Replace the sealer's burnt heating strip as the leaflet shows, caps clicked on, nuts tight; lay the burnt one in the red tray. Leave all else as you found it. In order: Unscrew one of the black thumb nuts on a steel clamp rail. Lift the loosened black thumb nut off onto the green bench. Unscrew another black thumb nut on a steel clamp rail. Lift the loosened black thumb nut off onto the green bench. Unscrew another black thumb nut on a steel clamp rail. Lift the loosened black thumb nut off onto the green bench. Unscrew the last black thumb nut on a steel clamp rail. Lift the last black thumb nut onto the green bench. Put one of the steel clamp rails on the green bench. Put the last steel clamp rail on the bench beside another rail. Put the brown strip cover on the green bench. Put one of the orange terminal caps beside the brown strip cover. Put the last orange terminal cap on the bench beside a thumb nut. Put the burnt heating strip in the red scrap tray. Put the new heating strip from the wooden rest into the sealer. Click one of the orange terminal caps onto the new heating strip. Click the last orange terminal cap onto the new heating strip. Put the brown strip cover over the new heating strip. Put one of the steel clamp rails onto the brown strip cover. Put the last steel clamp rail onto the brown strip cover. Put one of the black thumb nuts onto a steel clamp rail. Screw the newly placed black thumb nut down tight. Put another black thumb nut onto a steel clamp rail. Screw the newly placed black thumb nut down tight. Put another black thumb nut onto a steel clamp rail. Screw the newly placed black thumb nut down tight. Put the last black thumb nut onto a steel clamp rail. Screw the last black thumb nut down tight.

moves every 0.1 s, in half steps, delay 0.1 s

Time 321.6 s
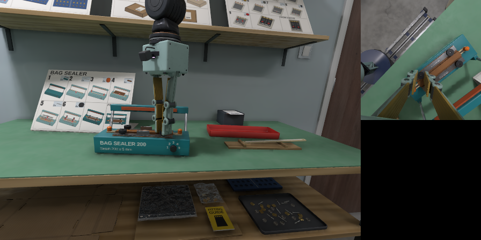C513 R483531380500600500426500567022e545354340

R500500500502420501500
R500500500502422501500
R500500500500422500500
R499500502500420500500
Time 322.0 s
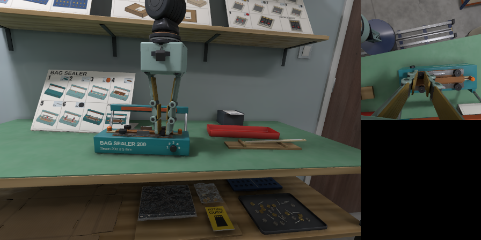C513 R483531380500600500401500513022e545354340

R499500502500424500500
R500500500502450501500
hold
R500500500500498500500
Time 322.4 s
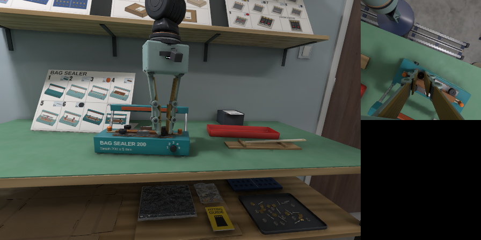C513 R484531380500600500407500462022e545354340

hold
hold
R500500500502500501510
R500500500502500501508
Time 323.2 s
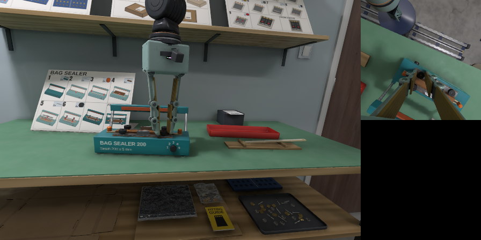C513 R484531380499600500408500461031e546354340

R499500502500562500500
R500500500500578500500
R500500500500580500500
R500500500500580500500
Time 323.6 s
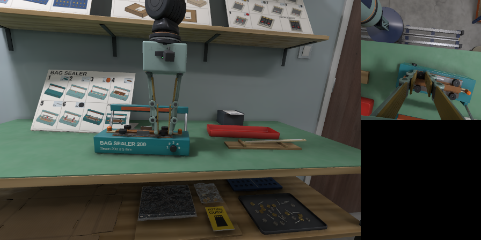C513 R483531380500600500400500499031e545354340

R500498500500580500500
R500500500500578500500
R500500500500578500500
R500500500500580500500
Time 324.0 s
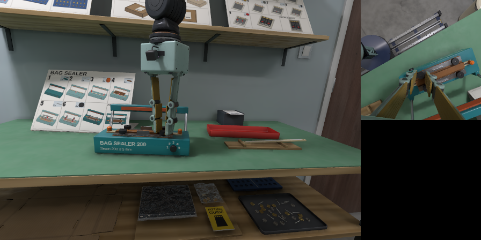C513 R484531380500600500417500556031e546354340

R500500500500580500500
R500500500500578500500
R500500500500578500500
R500500500500580500500
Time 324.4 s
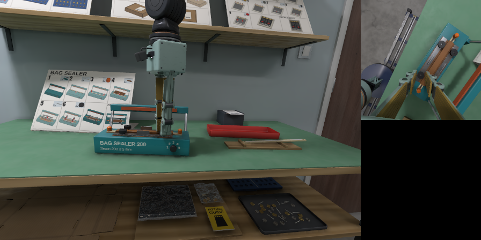C513 R484531380500600500463500593031e546354340

R500500500500580500500
R500500500498580499500
R500500500498578499500
R500500500500578500500
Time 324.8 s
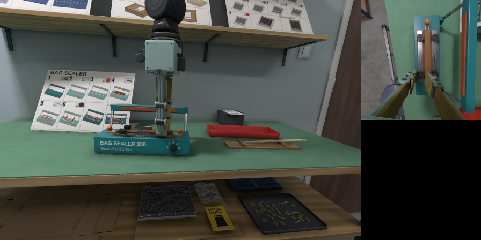C513 R484531380500600500523500597031e545354340

R498500499500580500500
R500500500500580500500
R500502500500580500500
R500500500500578500500
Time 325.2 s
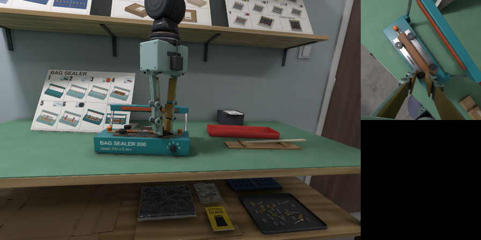C513 R483531380500600500574500567031e545354340

R500500500500578500500
R500500500500580500500
R500500500500580500500
R500500500500578500500
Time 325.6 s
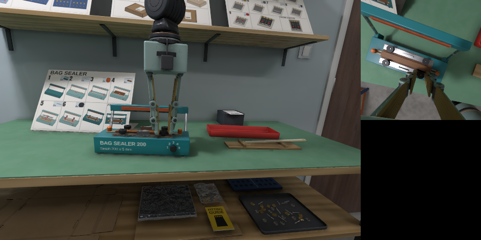C513 R484531380500600500599500513031e545354340

R500500500500578500500
R500500500500580500500
R500500500500580500500
R500500500500580500500
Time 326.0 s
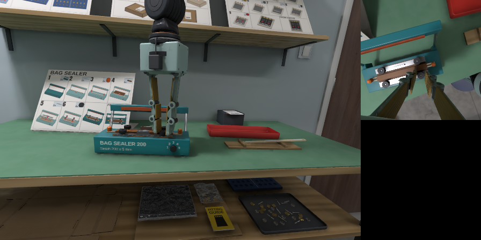C513 R484531380500600500589500454031e545354340

R500500500500578500500
R500500500500578500500
R500500500500556500500
hold
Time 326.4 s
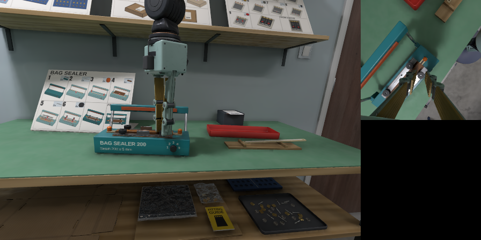C513 R484531380500600500548500412031e545354340

hold
R500500500500500500487
hold
hold
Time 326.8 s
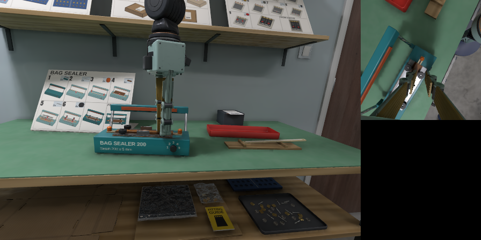C513 R484531380500600500538500408031e545354340

hold
R500498500500498500500
R500498500500476500500
R500498500500444500493
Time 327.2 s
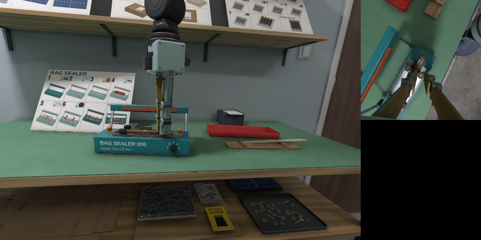C513 R484531380500600500538500408023e545354340

R500498500500424500504
R500498500500420500500
R500498500500420500500
R500498500500420500500
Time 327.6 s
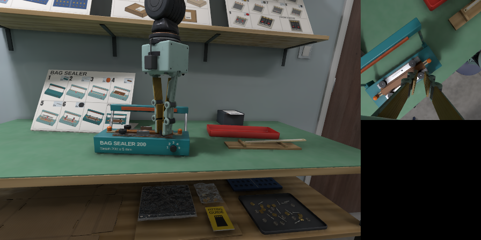C513 R484531380500600500578500438022e545354340

R500498500500422500500
R500498500500422500500
R500498500500420500500
R500498500500420500500
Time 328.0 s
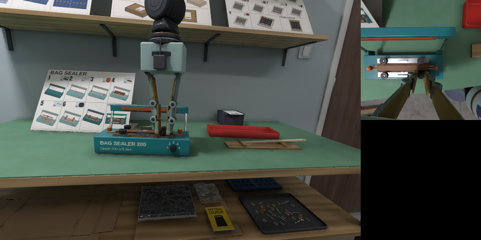C513 R483531380500600500600500493022e545354340

R500498500500420500500
R500498500500420500500
R500498500500422500500
R500498500502422501500
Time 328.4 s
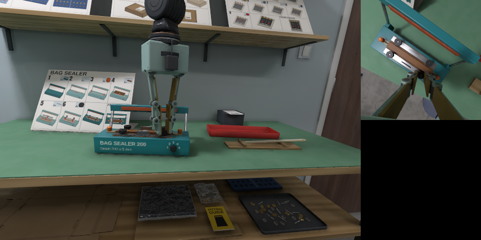C513 R483531380500600500586500551022e545354340

R500498500502420501500
R500498500500420500500
R500498500500420500500
R500500500500420500500
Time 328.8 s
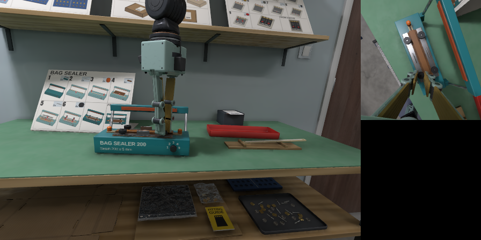C513 R483531380500600500542500591022e546354340

R500500500500422500500
R500498500500422500500
R500498500502420501500
R500498500502420501500
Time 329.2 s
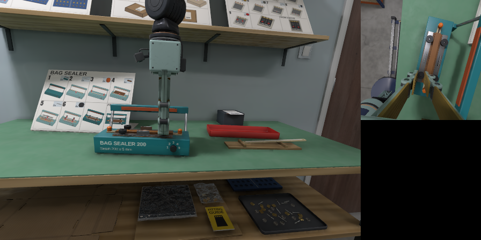C513 R483531380500600500483500599022e545354340

R500500500500420500500
R500500500500422500500
R500500500502422501500
R500500500502420501500
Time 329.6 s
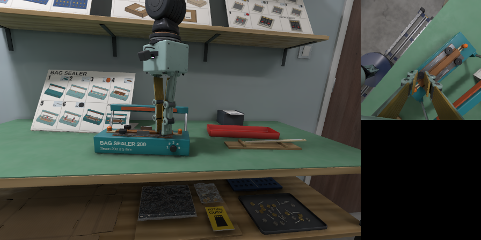C513 R483531380500600500430500571022e546354340

R500500500500420500500
R500500500500420500500
R500500500500420500500
R500500500502420501500
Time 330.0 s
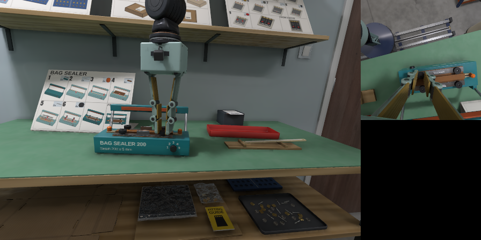C513 R484531380500600500402500519022e545354340

R500500500502422501500
R500500500500440500500
R500500500500470500500
hold
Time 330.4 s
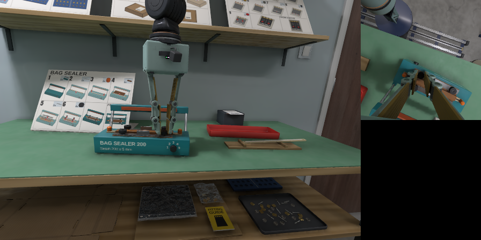C513 R484531380500600500407500465022e546354340

hold
R500500500498502499510
R500500500498502499508
R500500500500500500500
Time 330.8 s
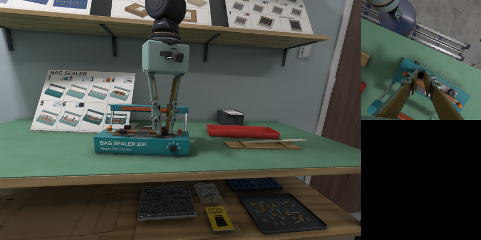C513 R484531380500600500408500462022e545354340

hold
R500500500500506500500
R500500500500534500500
R500500500500564500500
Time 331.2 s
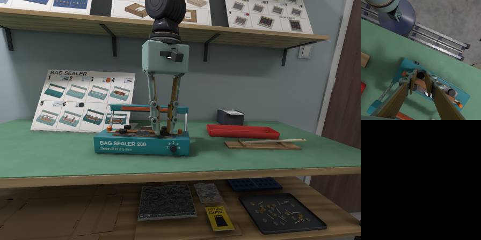C513 R484531380500600500407500463031e545354340

R500498500500578500500
R500498500500580500500
R500500500500580500500
R500502500500580500500
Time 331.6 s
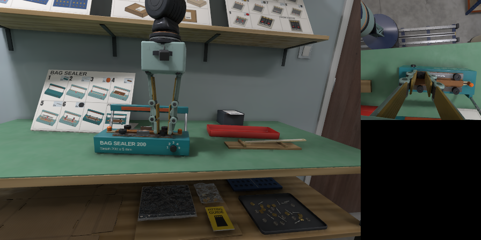C513 R484530380500600500401500516031e546354340

R500500500500578500500
R500500500500578500500
R500500500500580500500
R500500500500580500500
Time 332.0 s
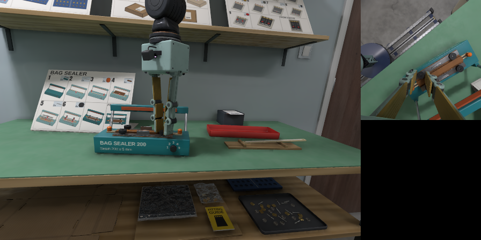C513 R484530380500600500427500569031e546354340

R500500500500578500500
R500500500500578500500
R500500500500580500500
R500500500500580500500
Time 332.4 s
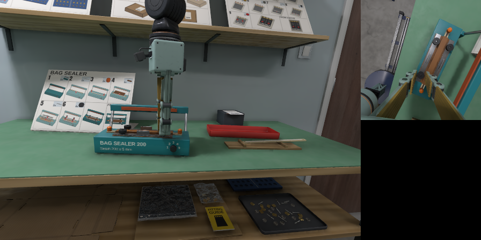C513 R484531380500600500479500598031e546354340

R498500499500580500500
R500500500499578502500
R500500500499578502500
R500500500498580499500
